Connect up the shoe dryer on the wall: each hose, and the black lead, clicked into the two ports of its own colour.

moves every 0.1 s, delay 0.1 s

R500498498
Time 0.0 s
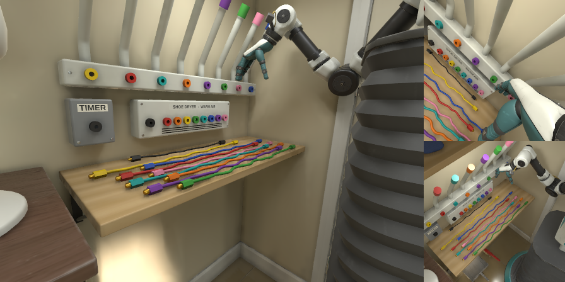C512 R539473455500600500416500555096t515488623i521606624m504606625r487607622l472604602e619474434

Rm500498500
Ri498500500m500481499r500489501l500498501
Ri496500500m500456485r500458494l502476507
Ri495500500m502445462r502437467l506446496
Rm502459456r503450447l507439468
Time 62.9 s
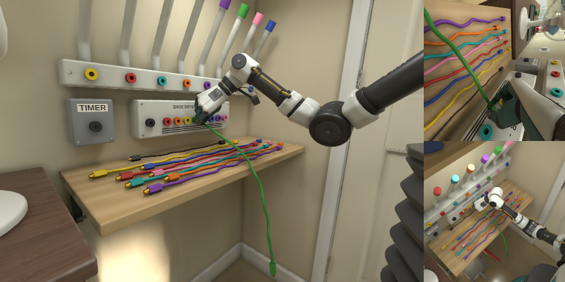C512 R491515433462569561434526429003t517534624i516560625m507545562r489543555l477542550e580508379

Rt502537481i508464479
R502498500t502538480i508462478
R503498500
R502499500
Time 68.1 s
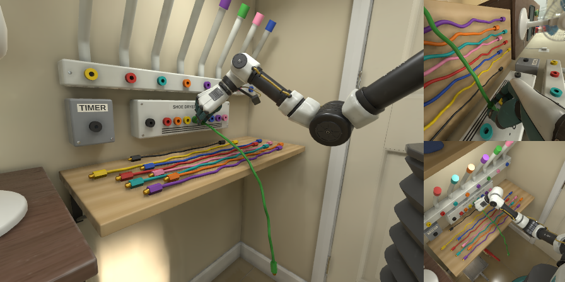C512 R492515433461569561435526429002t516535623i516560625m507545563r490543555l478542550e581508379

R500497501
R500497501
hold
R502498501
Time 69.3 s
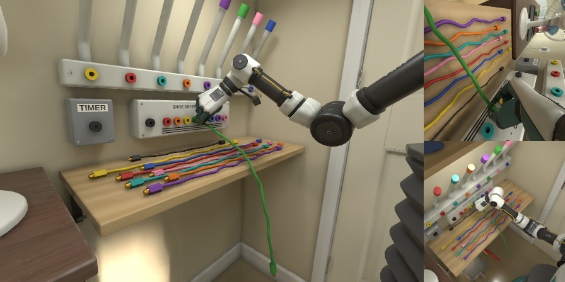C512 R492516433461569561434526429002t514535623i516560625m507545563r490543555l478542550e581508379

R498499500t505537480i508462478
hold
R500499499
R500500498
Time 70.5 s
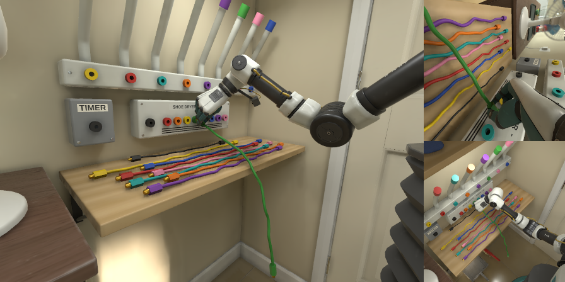C512 R492516433461569561434526429002t516535623i516560625m507545563r490543555l478542550e580508379

R498498501
R498498501
R498498502
hold
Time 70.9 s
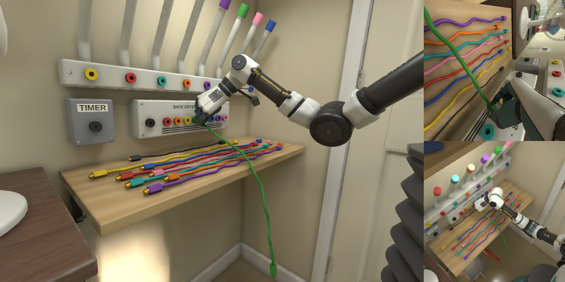C512 R492516433461569561434526429002t516535623i516560625m507545563r490543555l478542550e580508379

R498498501
R498498500501501501500
hold
R499498501
hold
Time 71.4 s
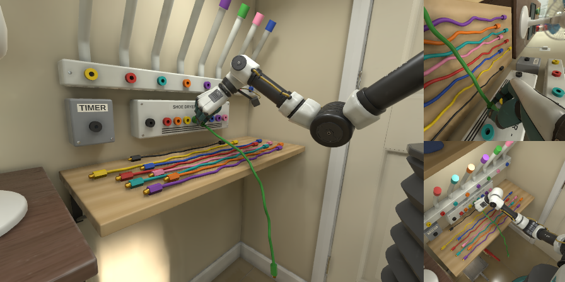C512 R492516433462569562434526430002t516535623i516560625m507545563r490543555l478542550e580508378

R498498501
R498499499
R498499498
hold
R499499498
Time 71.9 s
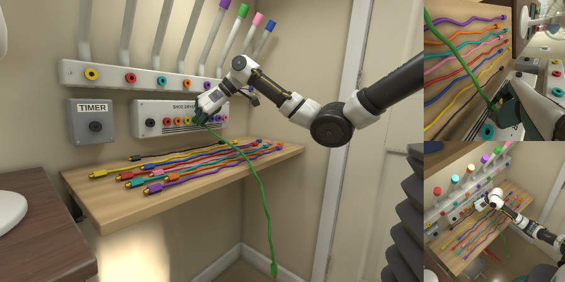C512 R492516433461568562433526430002t516535623i516560625m507545563r490543555l478542550e580509378

R499498497
R498499496
R498499495
R499498496
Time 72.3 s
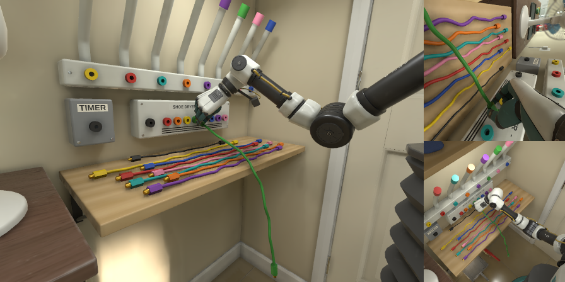C512 R491516432462568562433526430003t517535624i516560625m507545563r490543555l478542550e580509378

R500498498
R500498500
hold
R500498499
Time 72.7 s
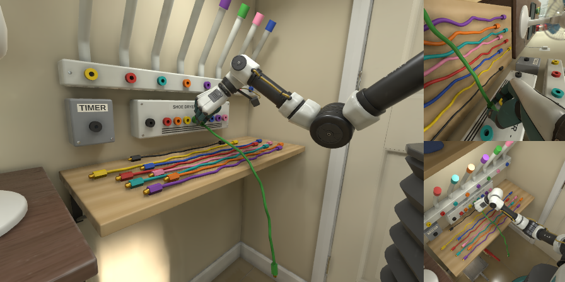C512 R491516432462568562433526430002t517535624i516560625m507545563r490543555l478542550e580509378

hold
hold
hold
hold
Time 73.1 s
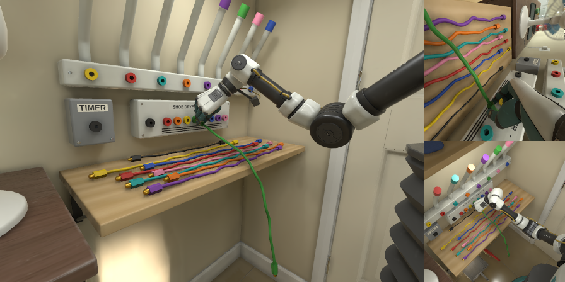C512 R491516432461568562433526430002t517535624i516560625m507545563r490543555l478542550e580509378

hold
R502498497
R503499495
R505499494t501535482i507465480
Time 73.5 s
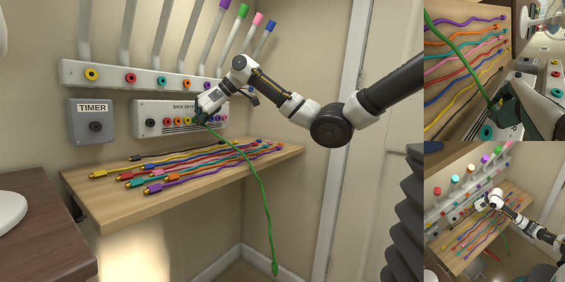C512 R492516432461568562433526430002t517535624i516560625m507545563r490543555l478542550e581509378

R505499495t500527488i506471487m500500499
R504498496t499520492i504479491r500501499
Rt499517494i503481493
R501498498t500517494
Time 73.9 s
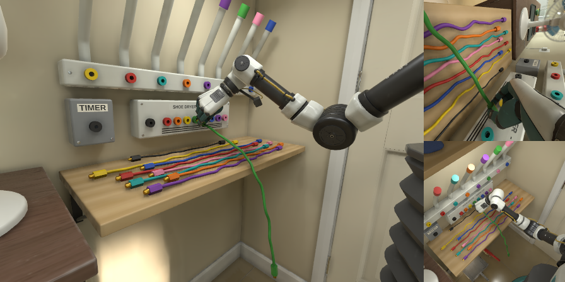C512 R493516431461568562433526430003t514534624i516560625m507545562r490544555l478542550e582510378

Rt502518494r500500501
hold
R501498499
hold
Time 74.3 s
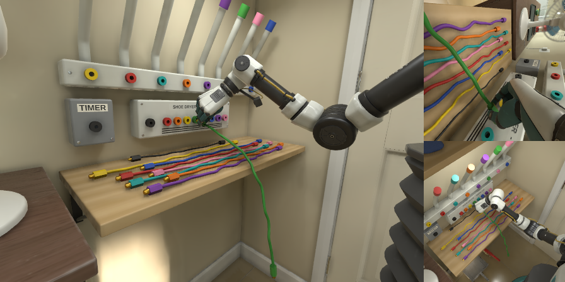C512 R493516431461569562433526430004t514534624i515560625m507545562r490544556l478542550e583510378

hold
hold
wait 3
R500497499499501499500
R500496499498502498500t503519493i503482493m500500501
